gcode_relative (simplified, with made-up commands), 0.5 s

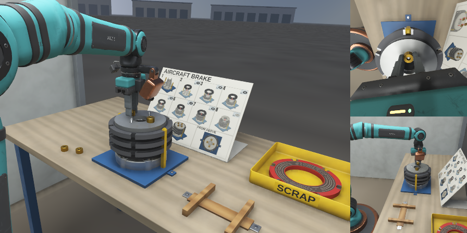R 665 -23 175, 0 0 -100, 98 -22 0, 23. Camera -147 -336 482, 92 18 -35, 21 -98 4

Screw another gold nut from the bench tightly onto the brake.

G91 G1 X0.2 Y0.3 Z-0.1 A0.0 B0.0 C28.0 S38.2
